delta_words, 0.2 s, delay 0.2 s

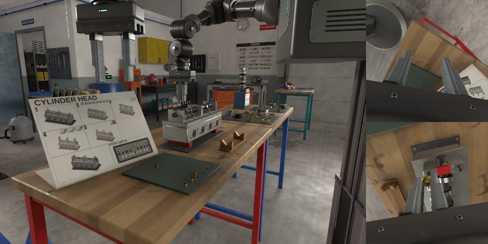R -6 119 1040, 0 100 -1, -86 0 51, 12. L -129 7 454, 0 100 -1, -97 0 23, 48. Base. Camera 343, 0 21 98, 100 0 0

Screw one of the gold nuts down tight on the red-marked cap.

R down 13 away 6 ccw 4 close 12 L left 1 down 1 near 1 tipaway 0
